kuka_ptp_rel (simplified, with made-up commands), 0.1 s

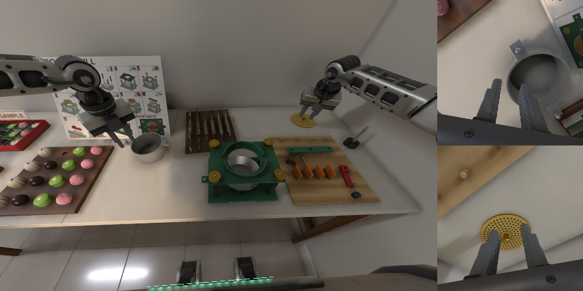R joints 75 51 -75 70 -110 76 42, 584 -393 927, 27 -9 -96, 39 92 2, 30. L joints 113 52 -123 101 -79 73 -95, 452 273 954, 1 0 -100, 67 -74 0, 25. Torso joints 425. Base. Camera 118 -4 1295, 66 -4 -75, -6 -100 0

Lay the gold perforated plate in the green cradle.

R: PTP_REL {A1 0.15, A2 -2.20, A3 0.12, A4 -5.51, A5 0.14, A6 -1.81, A7 -4.18}
